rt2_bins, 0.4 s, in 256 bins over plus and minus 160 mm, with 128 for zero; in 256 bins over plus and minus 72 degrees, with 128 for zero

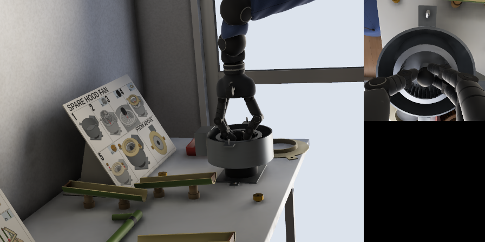R 724 -273 922, -1 0 -100, 99 13 -1, 21, tips 0 -23 176, 15 15 177, -15 26 178. Base. Camera 38 1237 1412, 48 -84 -26, -87 -48 -9

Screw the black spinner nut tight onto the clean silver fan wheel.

0 128 128 133 128 128 132 208 128 119 130 128 133 129 128 137 129 128 128 128
